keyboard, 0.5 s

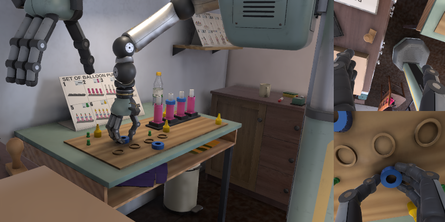R -134 372 989, 0 100 0, -77 0 -64, 36, tips 0 -24 144, 23 19 145, 0 30 147, -23 21 145. L -186 75 518, 0 100 0, 47 0 88, 126, tips 0 76 145, 23 -74 147, 0 -74 147, -23 -74 147. Base. Camera 398, 1 26 96, 100 -5 0

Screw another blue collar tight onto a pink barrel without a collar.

R> d9 r36 w15 q8 x15 thumb 0 1 0
